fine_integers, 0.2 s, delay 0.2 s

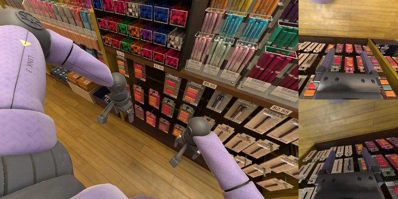R 374 42 606, -1 0 -100, 0 100 0, 68. L 324 315 673, -1 0 -100, 0 100 0, 68. Camera 143 49 1114, 53 40 -75, 59 -80 0
37371,4184,60555,4,-31323,-18,6800,32410,31500,67339,3,-31334,-11,6800

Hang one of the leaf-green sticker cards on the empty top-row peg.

37348,4156,56883,-4,-31321,-1,6800,32446,31506,63608,13,-31351,33,6800
